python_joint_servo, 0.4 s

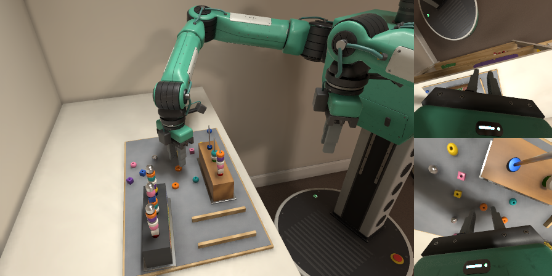R joints 102 41 -113 92 -82 75 -143, 641 -242 53, 1 0 -100, -20 98 0, 36. L joints 108 36 -85 118 109 -96 39, 454 104 241, 1 -1 -100, 71 71 0, 20. Torso joints 517. Camera 906 372 587, -42 -70 -57, -84 53 -3
right.servo_j([1.781, 0.707, -1.966, 1.599, -1.423, 1.305, -2.497])
right.gripper.move(0.036)
left.servo_j([1.887, 0.626, -1.490, 2.060, 1.911, -1.672, 0.675])
left.gripper.move(0.020)
torso.move(0.517)

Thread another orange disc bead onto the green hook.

right.servo_j([1.735, 0.697, -1.974, 1.586, -1.453, 1.265, -2.491])
